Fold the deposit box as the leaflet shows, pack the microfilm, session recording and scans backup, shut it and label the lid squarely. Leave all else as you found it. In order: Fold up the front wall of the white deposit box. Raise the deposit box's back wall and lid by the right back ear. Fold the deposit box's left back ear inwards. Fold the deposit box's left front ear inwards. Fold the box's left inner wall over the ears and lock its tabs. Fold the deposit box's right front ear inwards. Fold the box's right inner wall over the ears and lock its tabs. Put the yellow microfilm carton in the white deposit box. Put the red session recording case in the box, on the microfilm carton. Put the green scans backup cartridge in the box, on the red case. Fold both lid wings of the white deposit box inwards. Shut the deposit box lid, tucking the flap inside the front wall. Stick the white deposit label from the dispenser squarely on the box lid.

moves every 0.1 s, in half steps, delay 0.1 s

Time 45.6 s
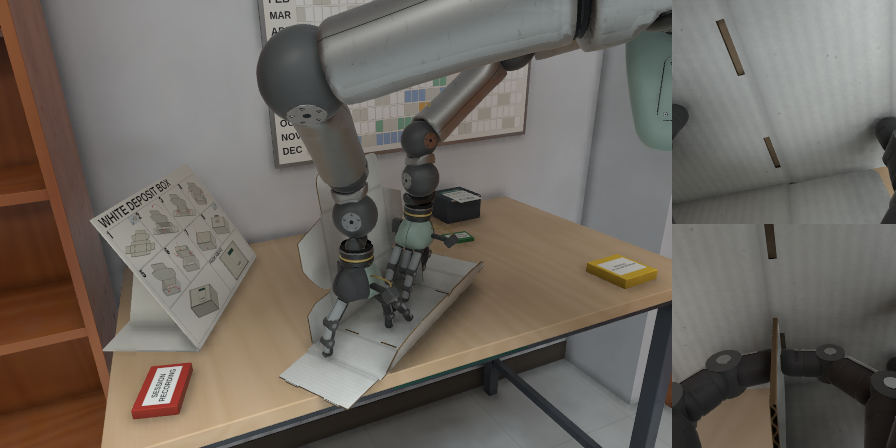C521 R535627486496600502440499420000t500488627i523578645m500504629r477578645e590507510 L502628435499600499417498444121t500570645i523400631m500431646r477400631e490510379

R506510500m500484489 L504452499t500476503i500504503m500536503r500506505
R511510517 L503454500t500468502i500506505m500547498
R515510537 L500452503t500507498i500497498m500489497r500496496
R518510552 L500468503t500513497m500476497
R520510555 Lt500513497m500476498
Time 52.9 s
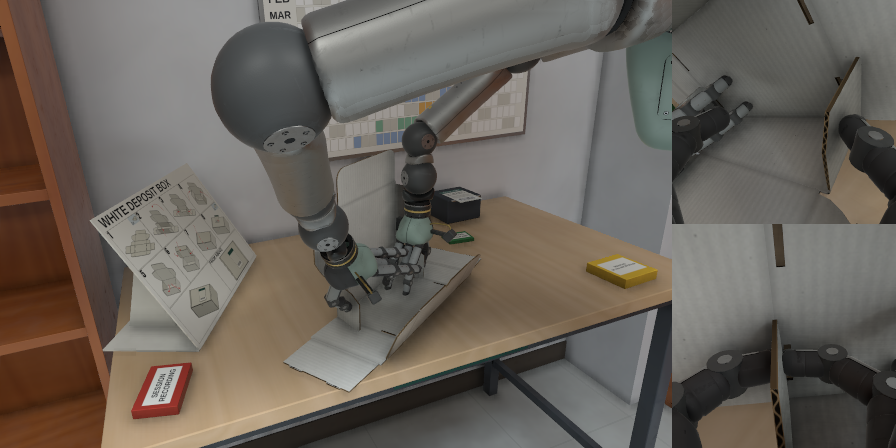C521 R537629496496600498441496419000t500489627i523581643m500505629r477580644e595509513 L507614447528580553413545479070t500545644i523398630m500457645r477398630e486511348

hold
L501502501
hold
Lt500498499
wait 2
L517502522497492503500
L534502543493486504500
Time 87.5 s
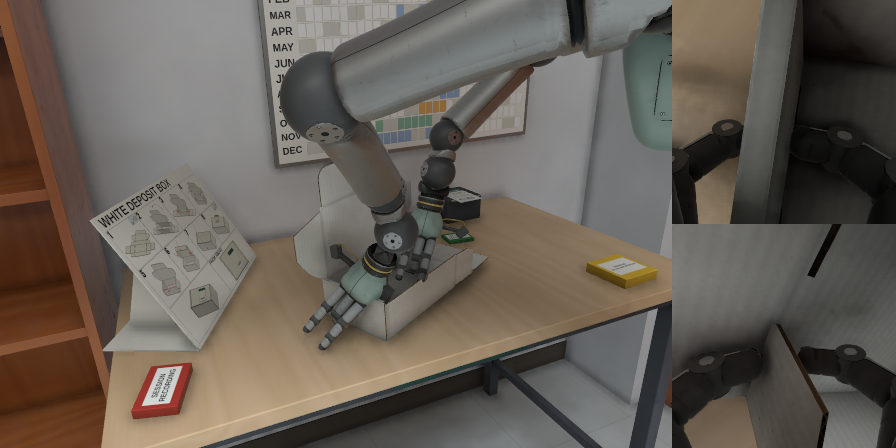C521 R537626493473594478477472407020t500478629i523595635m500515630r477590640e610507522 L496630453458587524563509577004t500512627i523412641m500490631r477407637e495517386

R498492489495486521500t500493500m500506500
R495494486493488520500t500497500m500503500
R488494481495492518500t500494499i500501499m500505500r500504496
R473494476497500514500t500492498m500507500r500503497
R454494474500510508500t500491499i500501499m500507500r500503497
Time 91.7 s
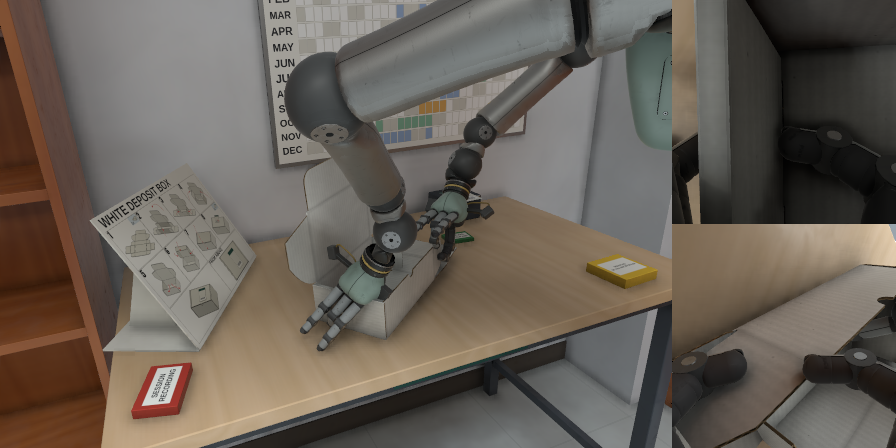C521 R546612485461571441461430441029t500469629i523602629m500515619r477603629e632509528 L494630451455587520561513579005t500505624i523413642m500482633r477414640e495517387

R442504425497502494500m500529520 Lt500497498m500533479
R457504409497500494500t500501500m500537525 Lm500534478r500505503
R467496408496498496500t500503500m500545529
R467468449499494501500t500505500m500551531e469490496
R497500500500500500500t500509499m500555530 L499500499500500500500m500535477
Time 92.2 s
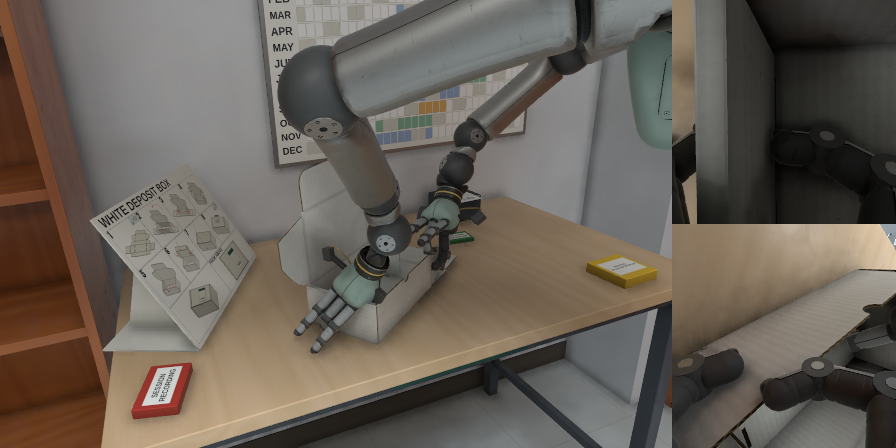C521 R542613474463572441453431445012t500467630i523602629m500497605r477603629e627512526 L492630449456587523563511577005t500502622i523413642m500479634r477414640e493515383

R499516496t500510498m500556527 L499502499
R495516480500498497500t500508498m500555516 Lr500506503
Rt500502500m500548511 Lr500506503
Rt500499500m500545511
R480496478t500499501m500541512 Lm500530480r500504502
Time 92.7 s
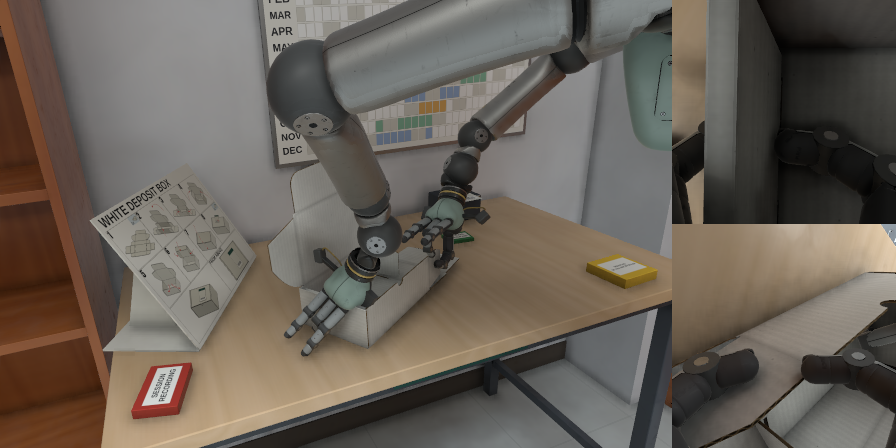C521 R544613476463572441451431446025t500476628i523603629m500518622r477603629e630512527 L488630447457587522564512576004t500504623i523413642m500482634r477416642e492514381

R491488478501496501500t500496500m500544510 L528502515t500499499i500499499m500515493r500502501
R509476478503494503500t500494500m500546509 L528498515t500500499i500499500m500501500r500499500
R520466474507490507500m500545508 L525496512t500501500m500500499r500501500
R523462468512486513500t500496501m500533505 L519494509i500499499m500499500r500502501
R532464482516484518500m500488499 L501492499500494503500t500501500m500500499
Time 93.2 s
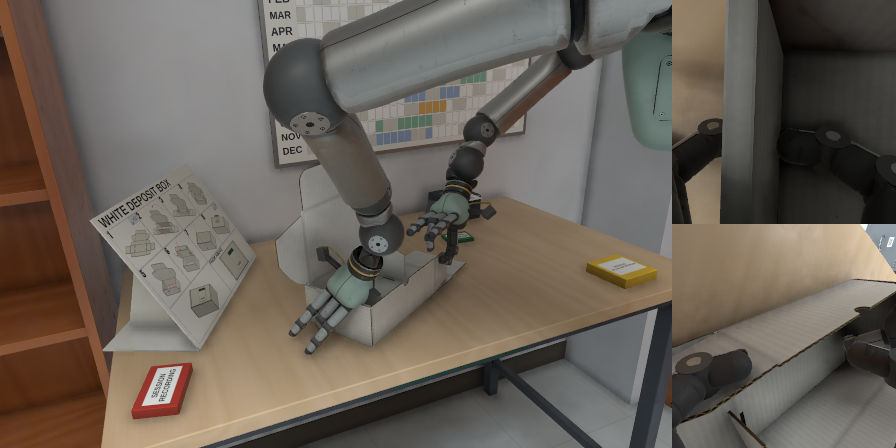C521 R546609473462571441456430444062t500471629i523603629m500551634r477603629e634509528 L490629449459588524565510576007t500505623i523414642m500480635r477414641e492513382

R530464483516484521500t500499500m500479496 L496490498506496500500t500502500i500501501m500499499
R520474487511490515500m500479496 L490490498510496496500t500509503i500498499m500496498r500497498
Rt500500499m500487498 L486492497513496493500t500513505i500491494m500496497r500490494
R502498496m500494499 L485492498515496492500t500512504i500493495m500500497r500486491
L486492499515496492500i500489491m500503498r500487492
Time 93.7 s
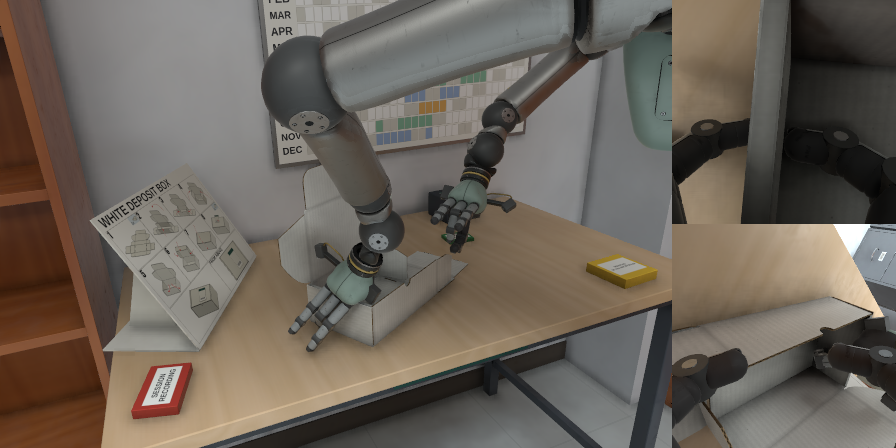C521 R552602470458572445472432433046t500469629i523603629m500532631r477603629e642505529 L489627449459587527562505578016t500512626i523411640m500477633r477413640e490512378

L492492500510498496500t500505502i500492493r500490493
Li500492493
Lr500498498
Lm500501499r500499499
Lr500499499
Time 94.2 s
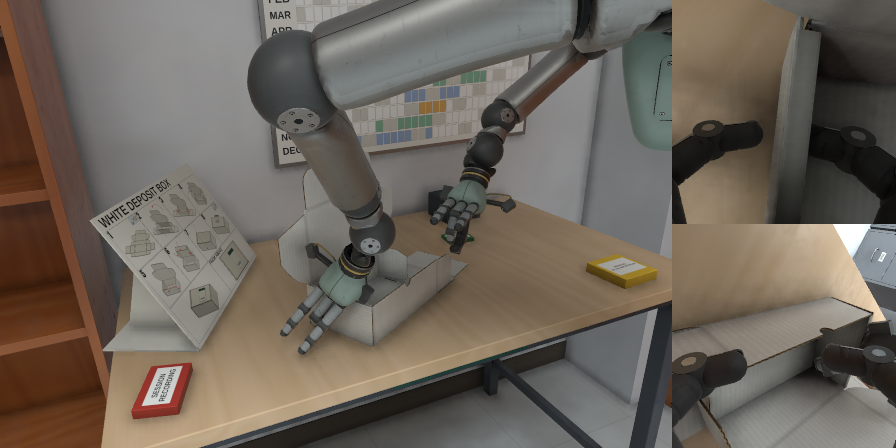C521 R552602470458572445471432433044t500469629i523603629m500530631r477603629e642505529 L487626449461586533560497580022t500520629i523399630m500480631r477398630e489511374

Li500499499r500497497
hold
L502498496
hold
hold
L499500501501502499500
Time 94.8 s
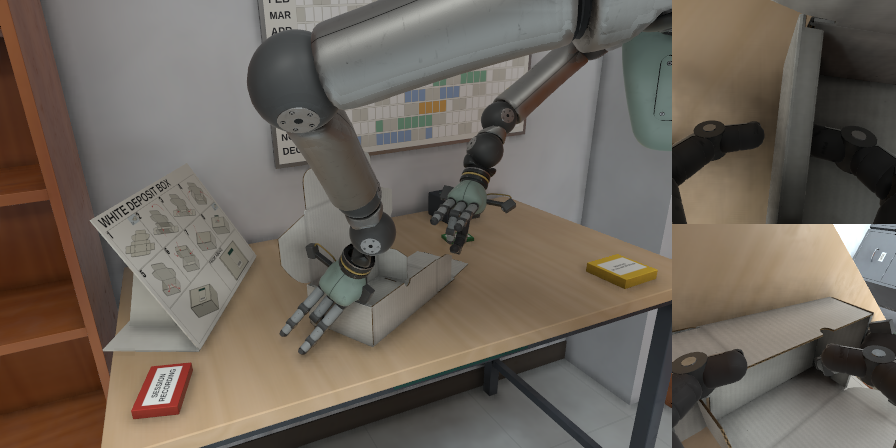C521 R552602470458572445471432433043t500469629i523603629m500530631r477603629e642505529 L487626449461586533560497580022t500520629i523398629m500481630r477399631e489511374

L496500504501504499500
L491502505500506500500
L491502505500506500500
hold
hold
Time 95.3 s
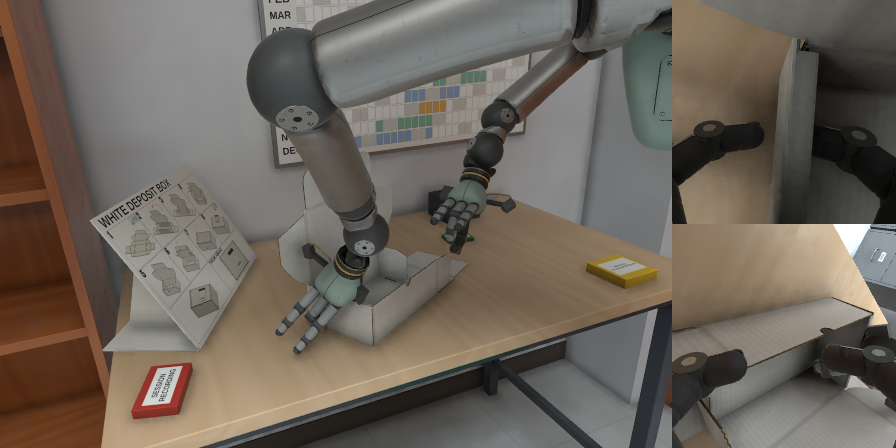C521 R552602470458572445471432433043t500469629i523603629m500530631r477603629e642505529 L485627451463586534564496577022t500520629i523398629m500481630r477399631e489511374

hold
Lt500497500m500503500r500498498
Lt500495500m500505500
hold
Lt500496500m500505500
Lt500497500m500505500
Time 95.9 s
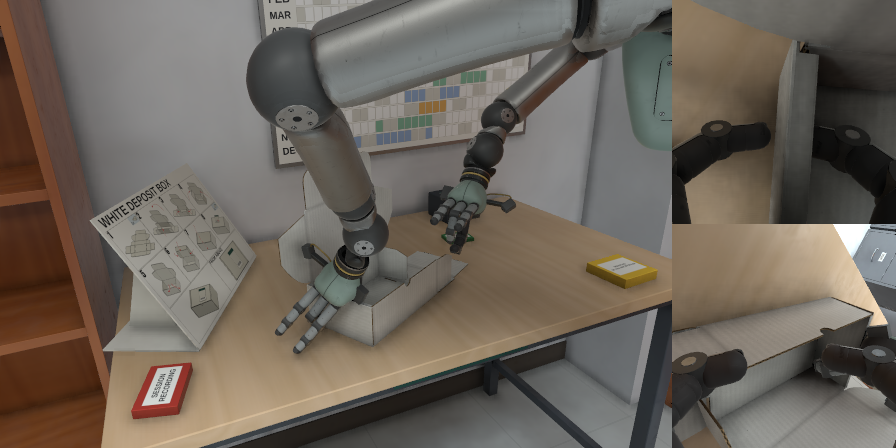C521 R552602470458572445471432433043t500469629i523603629m500530631r477603629e642505529 L485627450463586534564496577013t500516629i523398629m500485630r477400632e488511374

Lt500497500m500505500
Lt500497500m500505500
Lt500501500m500501500
Lt500496496i500502502m500509494r500499499
Lt500490492i500504504m500517488r500502501
Lt500486490i500506505m500522484r500505504
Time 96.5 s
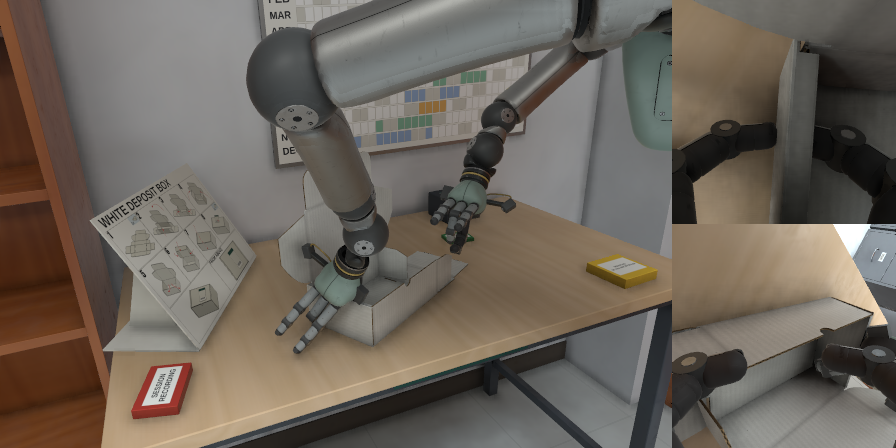C521 R552602470458572445471432433043t500469629i523603629m500530631r477603629e642505529 L485627450463586534564496577007t500514629i523398629m500490630r477400632e488511373

Li500506505m500520486r500506504
L501498499500500500500t500486492i500506505m500521486r500504503
Li500506505r500503502
Li500507505m500521485
Lt500486491
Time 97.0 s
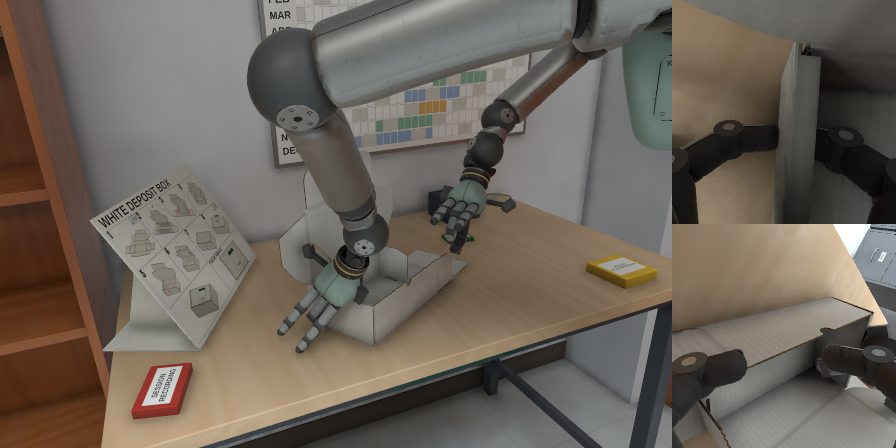C521 R552602470458572445471432433043t500469629i523603629m500530631r477603629e642505529 L485627450463587534564497577004t500513628i523405636m500491630r477410639e489511374

hold
L501502499i500504502m500522484
L501508499500500500500i500504503
L501512499i500505503
L500518497
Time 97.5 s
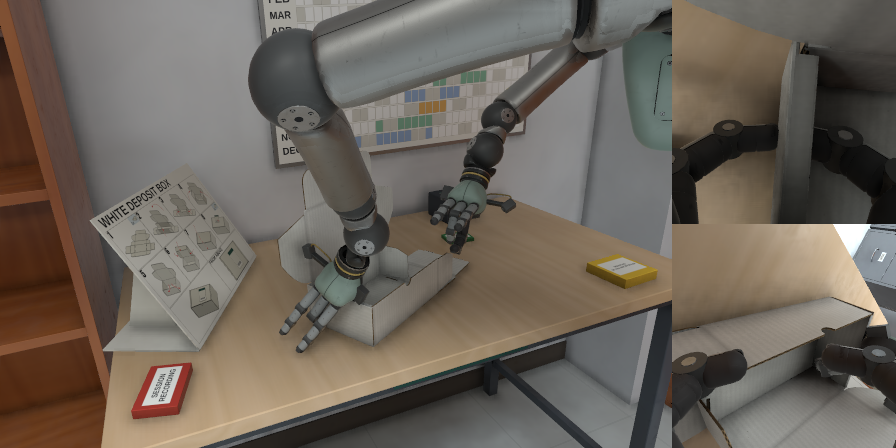C521 R552602470458572445471432433043t500469629i523603629m500530631r477603629e642505529 L485627451462587533564498577004t500513628i523413641m500491630r477411640e489511375

L500524497500500500500i500499499m500522485
L502530496i500500499r500501500
L502532496i500501500
Li500503502
L500530494i500505502
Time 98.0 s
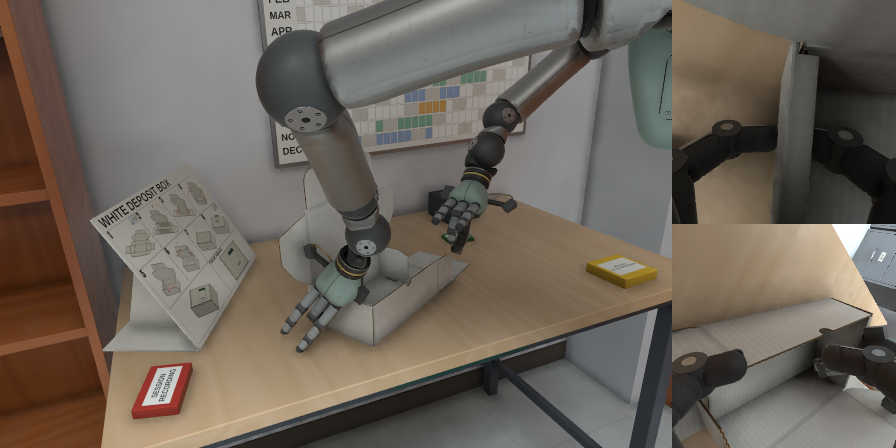C521 R552602470458572445471432433043t500469629i523603629m500530631r477603629e641505529 L485627451462586532563499577004t500512627i523416642m500490629r477411640e489512376

hold
Li500502501
R503514503 Li500502501
R508538509500504500500
R509552516499508499500
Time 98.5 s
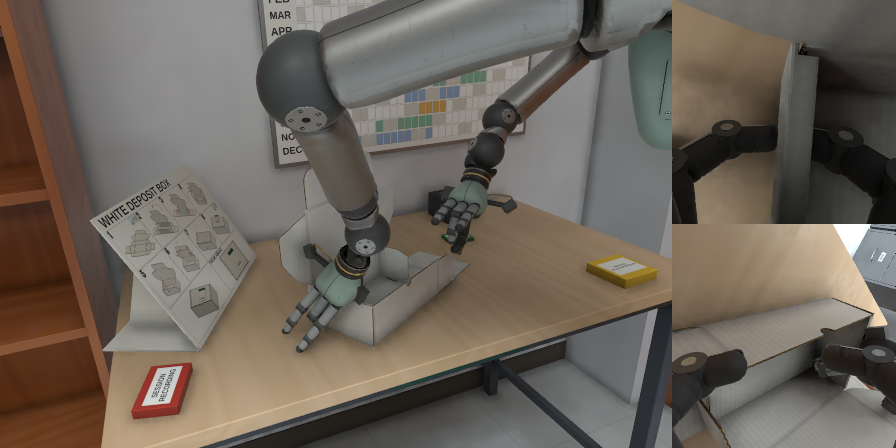C521 R553603470458572445471432433043t500469629i523603629m500530631r477603629e641506529 L485627451462587532564500577004t500512627i523421645m500490629r477411640e489512376

R503550524500508497500
R490538534499504496500
R470516544496498496500
R454500542493496493500
R442496534493498490500e438496494
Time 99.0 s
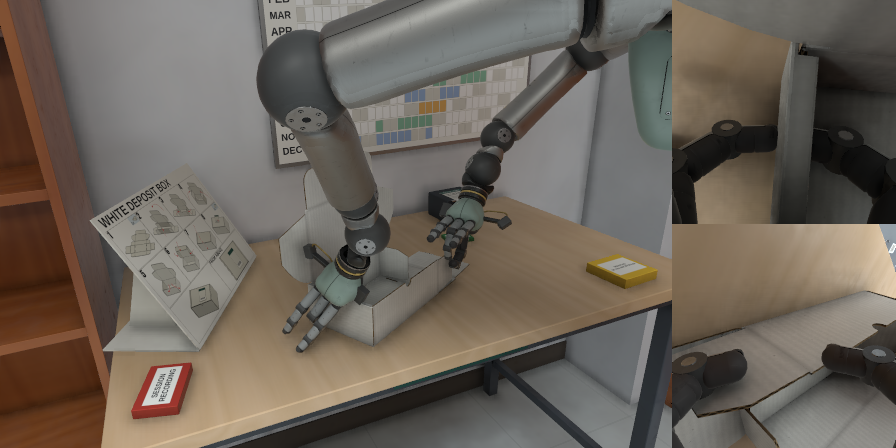C521 R552614478458572445467431435043t500469629i523603629m500530631r477603629e639511528 L485627451462587532564500577004t500512627i523422645m500490629r477411640e489512376

R435498518495500491500e430496491
R432498503496500493500e431504487
R436498483497502494500
R439498469497502494500
R450500457497502494500t500500501
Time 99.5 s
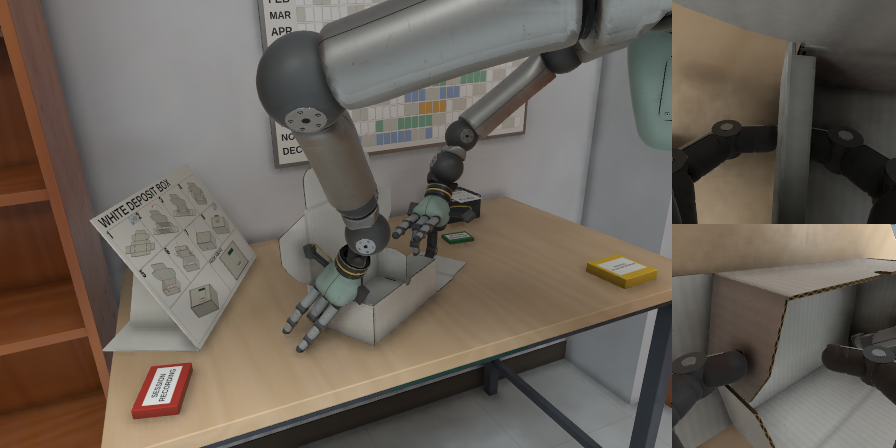C521 R536613481463572441462430439044t500469629i523603629m500530631r477603629e622512525 L485627451462587532563500578004t500512627i523422645m500490629r477411640e489512376

R463500447496502496500
R477500440495504494500
R493502433496504493500
R502484463t500503499m500498499
R501452516501498501500t500505498i500498502m500495498r500498502
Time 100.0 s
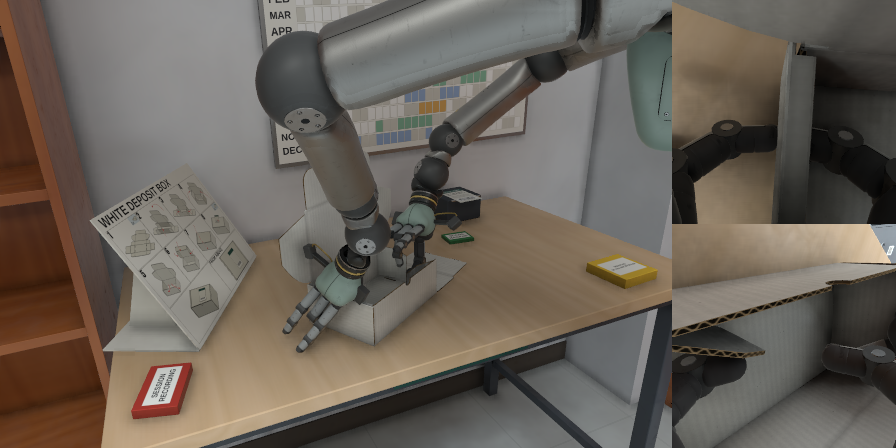C521 R528613467466572439457430443044t500468629i523603629m500530631r477603629e614516521 L485627451462587532563500578004t500512627i523422645m500490629r477411640e489512376

R507446561507498502500t500506498i500494505m500492497r500494505e523448522
R525468580514502495500t500501500i500501500m500500501r500501500e525448521
R540496582522504488500t500498501e521458516
R546514583526506484500
R549520583526506481500
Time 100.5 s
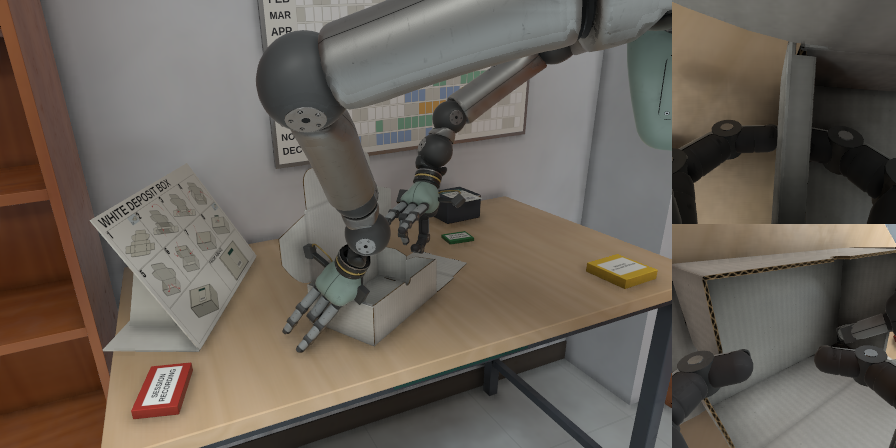C521 R533605481468578447454438436037t500472628i523601630m500526630r477601630e619505526 L485627451461587532563500578004t500512627i523422645m500490629r477411640e490512376

R549522580526506481500
R547524581526506484500
R550524581528506483500e506480503
R550522581528506483500e497480503
R549522580526508481500e493484501
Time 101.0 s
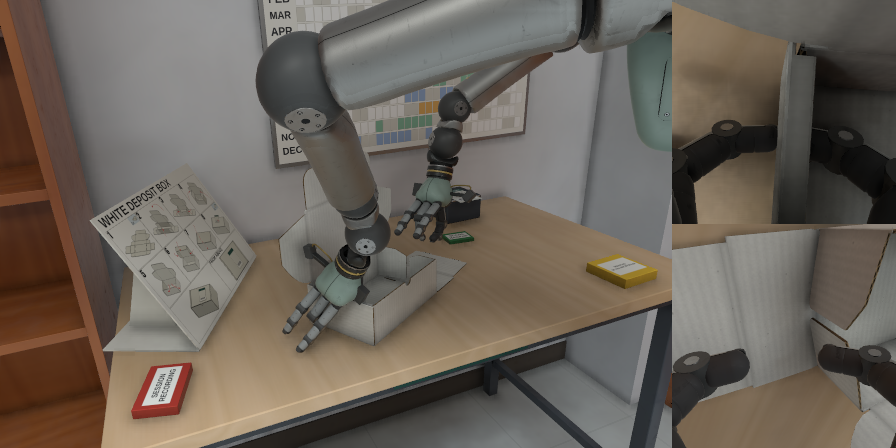C521 R547611504478593470442463427040t500470629i523603629m500528631r477603629e623499528 L485627451462587532563500578004t500512627i523422645m500490629r477411640e490512376

R537518561520506487500
R517508530512502492500
hold
hold
hold
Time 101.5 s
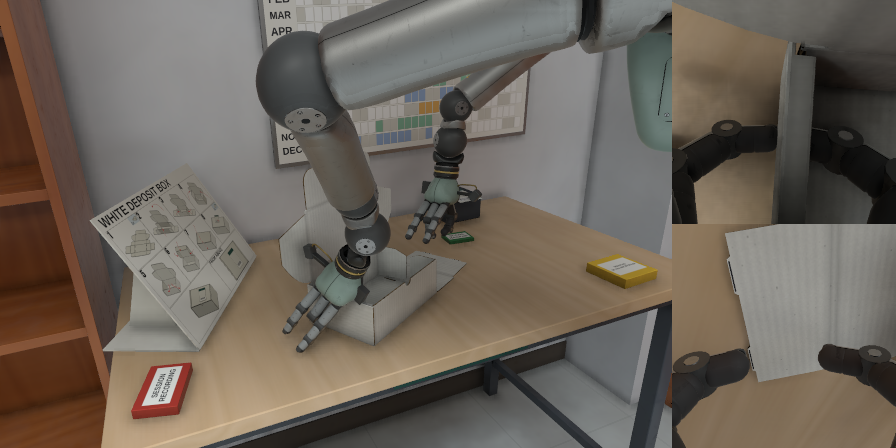C521 R555615517487598484437480425040t500470629i523603629m500528631r477603629e623497528 L485627451462587532563500578004t500512627i523422645m500490629r477411640e489512376

hold
hold
R496502498
hold
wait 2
R500534508506498495500
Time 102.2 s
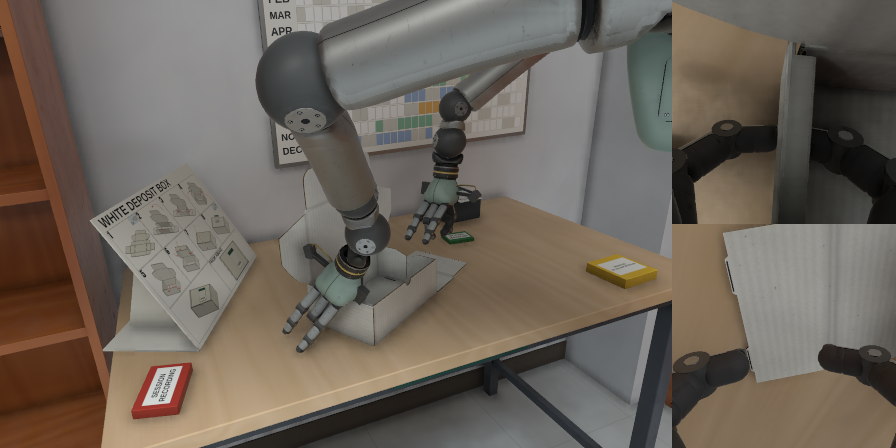C521 R555615517487598484437480425040t500470629i523603629m500528631r477603629e622497528 L485627451462587532563500578004t500512627i523422645m500490629r477411640e489512376

R501566516510496491500
R499568514510496491500
R497552508509498495500
R497538500506500497500e486534488
R499528496e495530491
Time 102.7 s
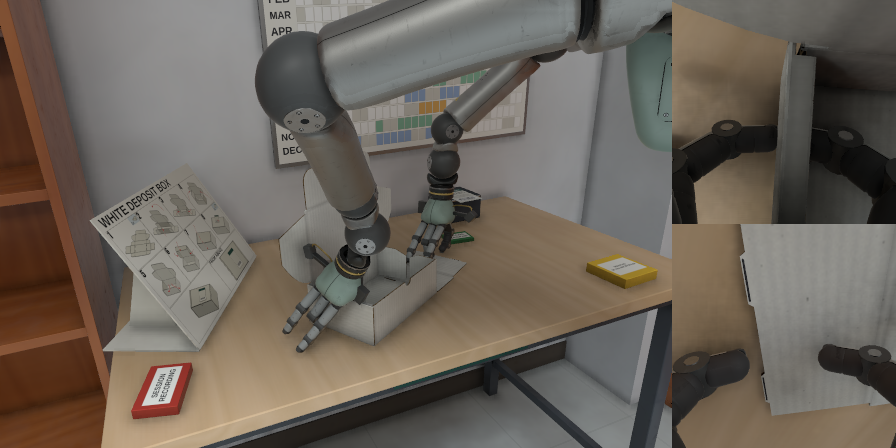C521 R555629520493599491438489423040t500470629i523603629m500528631r477603629e614505524 L485627451462587532563500578004t500512627i523422645m500490629r477411640e489512376

R499516499e499518496
hold
hold
hold
R492506491t500499502
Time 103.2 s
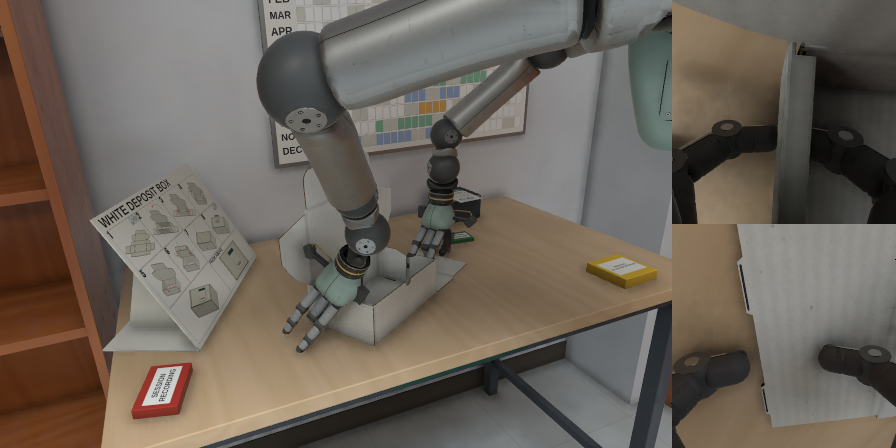C521 R555631520493599492437490423039t500471627i523603629m500528631r477603629e614508523 L485627451462587532563500578004t500512627i523422645m500490629r477411640e490512376

R489504485t500499503
R485504481
R487502482496498501500
R491494487487498509500
R493486490475500520500t500502502
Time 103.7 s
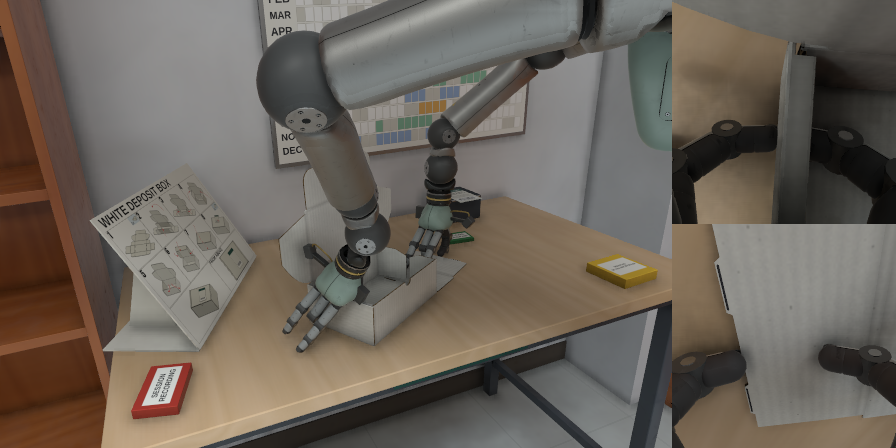C521 R553631517493599491438489423043t500467629i523603629m500528631r477603629e613509523 L485627451462587532563500578004t500512627i523422645m500490629r477411640e490512376

R496482493469500526500t500504501
R496478493469500526500t500506500
R495474494469500523500t500508498
R493470493469498523500t500509497
R492470491472498523500t500510497
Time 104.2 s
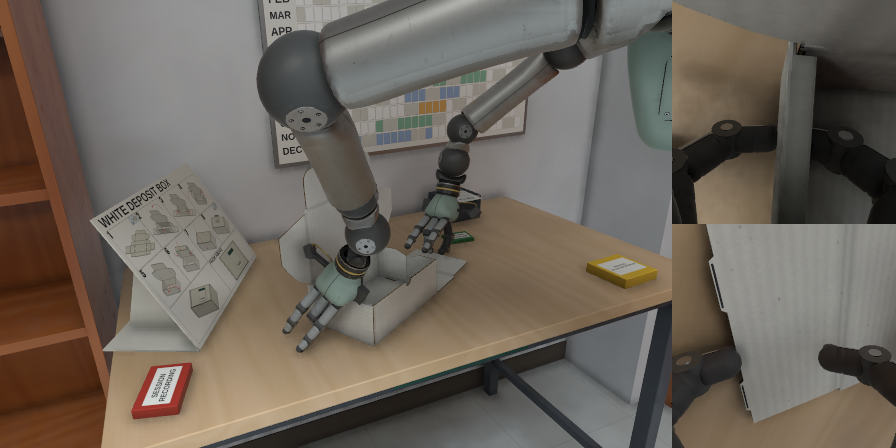C521 R553625517474591467443458430045t500465632i523603629m500528631r477603629e627509527 L485627451462587532563500577004t500512627i523422645m500490629r477411640e489512376

R489470491473500524500t500511496
R486472488474500521500t500511496
R485472487474498521500
R484472482474498521500t500509498
R481470479475498523500
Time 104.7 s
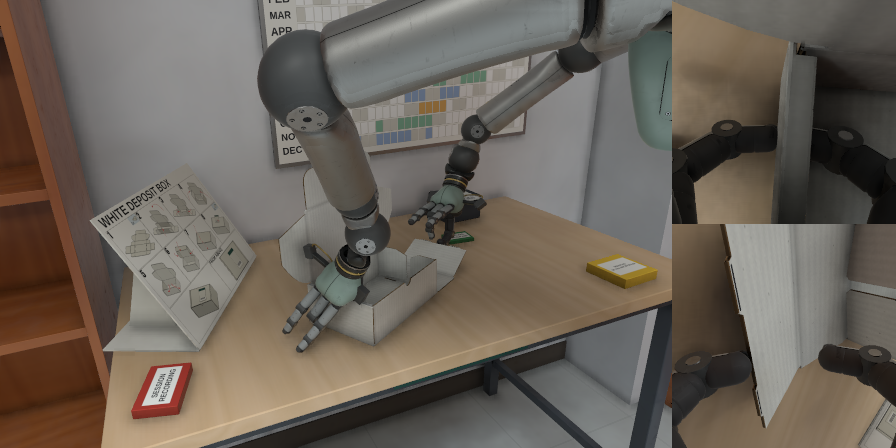C521 R553618517458574448453433442038t500473627i523603629m500528631r477603629e636512528 L485627451462587532563500577004t500512627i523422645m500490629r477411640e489512376

R478470476475498520500t500503501
R477472472478500517500t500498503m500502500
R472482466487500512500t500495504
R472494463t500494504m500501500
R473510465501498499500t500488506m500503501e479504498
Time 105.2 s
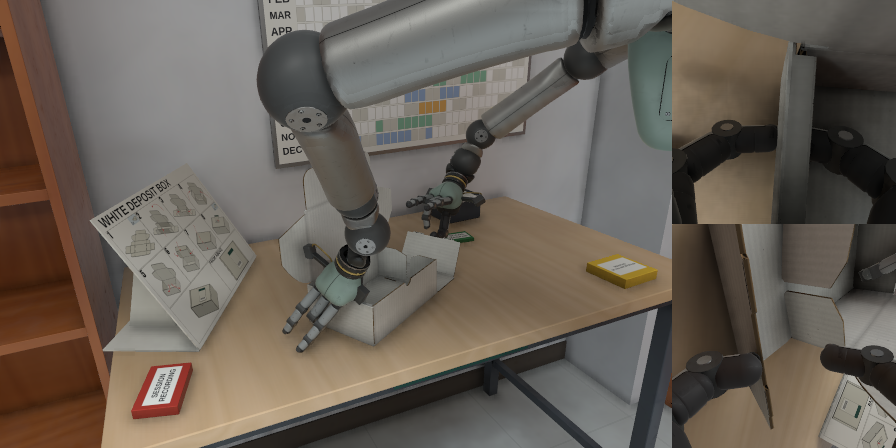C521 R548611511449559437463419454035t500477626i523603629m500529631r477603629e639515527 L485627451461587532563500577004t500512627i523422645m500490629r477411640e489512376

R476520473506500495500t500492503m500499500
R482520484506500495500t500491502m500503500
R489516488504500496500t500497501m500499499
R493512493503500497500t500495502m500503501
R493510490503500497500t500496502
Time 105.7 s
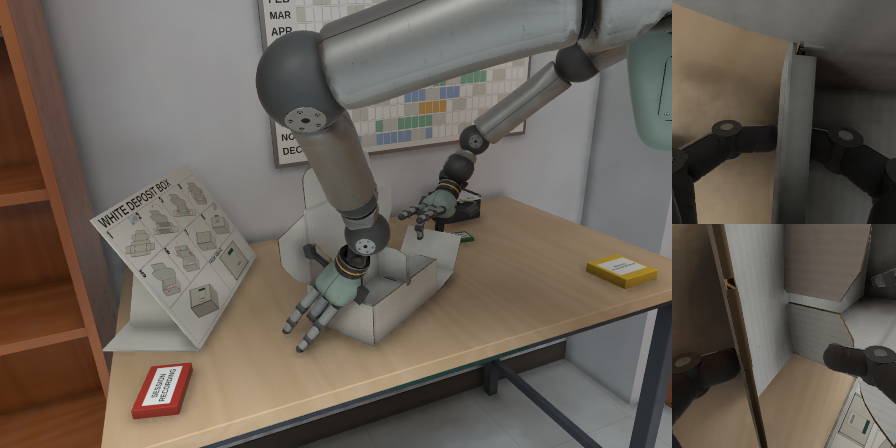C521 R544615506451563440460422451048t500465631i523603629m500531631r477603629e634517526 L485627451462587532563500577004t500512627i523422645m500490629r477411640e489512376

R491512490t500493507m500506506
R489512488m500502502
R489512488t500494506m500504505
R491512490t500493506m500506508
R493508493t500498506m500507510
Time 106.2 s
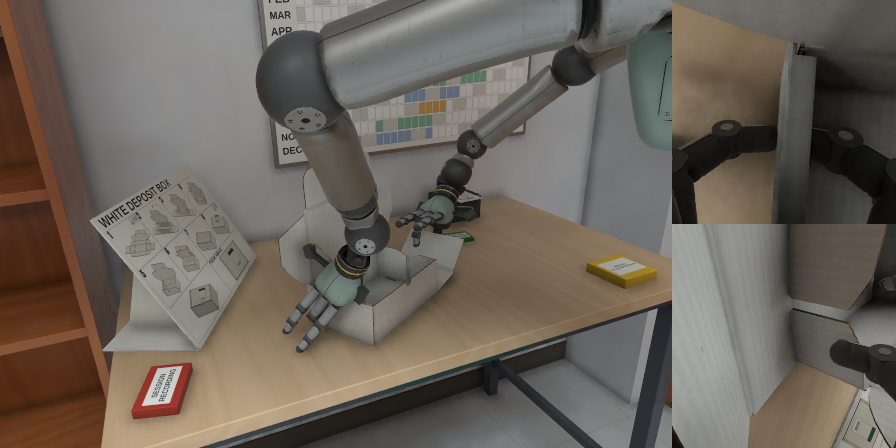C521 R542619504452564440460423450064t500455639i523603629m500537637r477603629e632518525 L485627451462587532563500577004t500512627i523422645m500490629r477411640e489512376

Rt500504504
Rt500509501
Rt500510499m500500501
Rt500510498
R497498497t500499501m500498499
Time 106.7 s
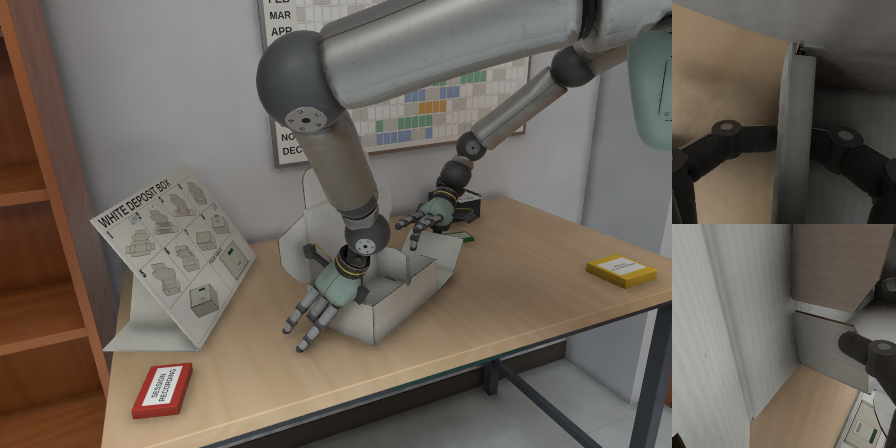C521 R542619503452564440460423450068t500457643i523603629m500543645r477603629e631519525 L485627451462587532563500577004t500512627i523422645m500490629r477411640e489512376

R495488494t500498502m500502501
R492478491t500498502m500501501
R491474490503500500500t500498502m500504502
R491474487504498499500m500501501
R489474485506496500500t500498501m500503500
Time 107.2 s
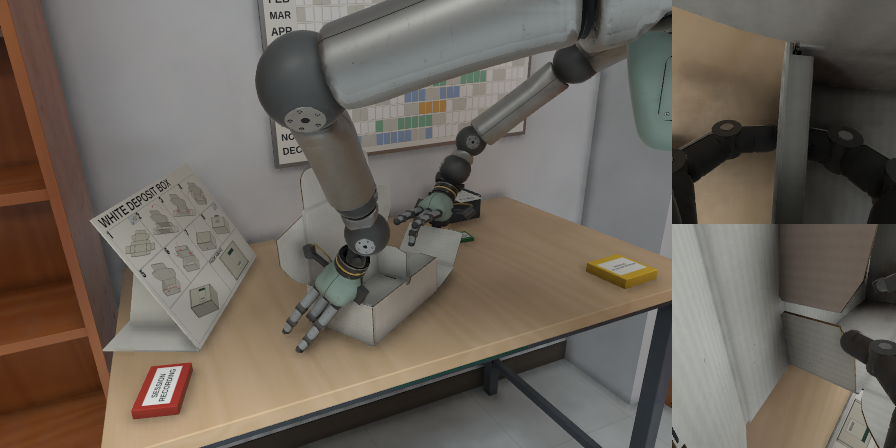C521 R541615502452565441460424449075t500453645i523603629m500545646r477603629e632517526 L485627451462587532563500577004t500512627i523422645m500490629r477411640e489512376

R488476484506496500500
R487476480508494500500t500499500
R485476478511492500500m500502500
R488480478513490502500
R488480475514488503500
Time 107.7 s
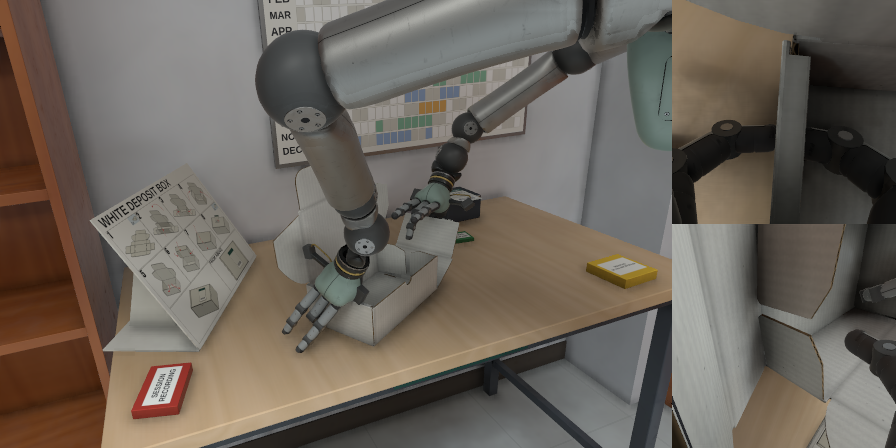C521 R538609498455570444463428441082t500448645i523603629m500548646r477603629e633512527 L485627451462587532563499577004t500512627i523422645m500490629r477412640e489512376

R490478471518484505500t500500501m500504500
R492476467522478507500t500501500m500502500e480468505
R493476466525474510500t500499500m500503500
R494478467525472512500t500502500m500501500
R500482473525474512500t500500501m500502500
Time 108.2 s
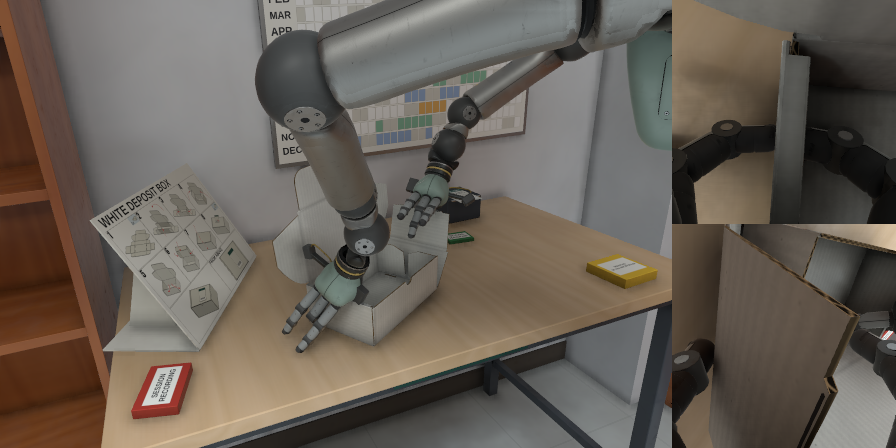C521 R537603490459577450481440423088t500445645i523603629m500551646r477603629e630505528 L485627451462587532563499577004t500512627i523422645m500490629r477412640e489512376

R502482476525474515500t500502500
R502484479523474514500t500501500m500503500
R502486479523472514500m500502500
R501490480523472514500t500501500m500502500
R501494480525474512500
